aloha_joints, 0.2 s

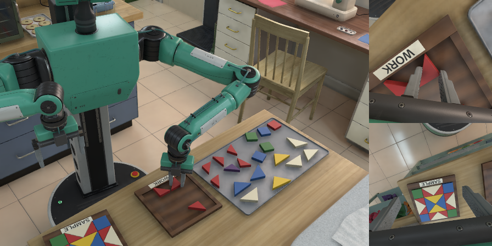R joints 105 56 -86 126 -74 98 -109, 443 -234 1042, 0 0 -100, 0 100 0, 110. L joints 80 37 -96 112 78 -82 38, 508 127 808, 0 0 -100, 61 79 0, 30. Torso joints 574. Base. Camera 1350 -375 1853, -67 41 -62, 50 86 4
[1.400, 0.651, -1.680, 1.950, 1.360, -1.425, 0.660, 0.27, 1.828, 0.985, -1.509, 2.195, -1.294, 1.708, -1.908, 1.00, 0.574, 0.000, 0.000, 0.000]

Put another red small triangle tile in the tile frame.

[1.399, 0.650, -1.680, 1.949, 1.359, -1.425, 0.661, 0.41, 1.828, 0.985, -1.509, 2.195, -1.294, 1.708, -1.909, 1.00, 0.574, 0.000, 0.000, 0.000]
